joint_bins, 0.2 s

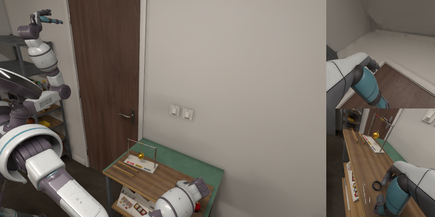R joints 24 67 7 75 102 -79 -67, 564 -690 55, -5 6 -100, 65 76 2, 16, tips 24 33 133, 25 84 135, 9 54 93. L joints 110 21 5 115 -9 -91 67, 591 453 986, 99 -5 12, 0 -92 -40, 119, tips 21 14 152, 30 -130 154, 6 -130 154. Torso joints 478. Base. Camera -165 -983 1016, 76 48 -43, 56 -82 7

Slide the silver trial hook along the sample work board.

110 128 140 138 129 133 131 34 128 128 128 128 128 128 128 128 128 128 128 128 128 128 128 128 255 128 128 128 128 128 128 128 128 128 128 128 128 128
